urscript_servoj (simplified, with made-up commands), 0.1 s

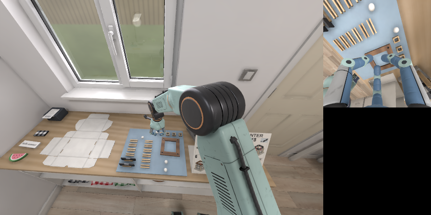R joints -29 37 91 -5 46 89, 466 265 162, 0 0 -100, 56 -83 0, 23, tips 0 -20 147, 17 10 147, -17 10 146. Torso joints 284. Base. Camera 55 215 790, 73 5 -69, 6 -100 0
servoj([-0.5060, 0.6399, 1.5931, -0.0906, 0.8017, 1.5448])
rq_move(213)
set_thumb([0.000, -0.020, 0.147])
set_index([0.017, 0.010, 0.147])
set_middle([-0.017, 0.010, 0.146])
set_torso([0.284])
set_base([0.000, 0.000, 0.0000])

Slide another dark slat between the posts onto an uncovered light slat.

servoj([-0.5650, 0.6671, 1.5855, -0.0907, 0.7820, 1.4389])
set_base([0.000, 0.000, -0.0001])
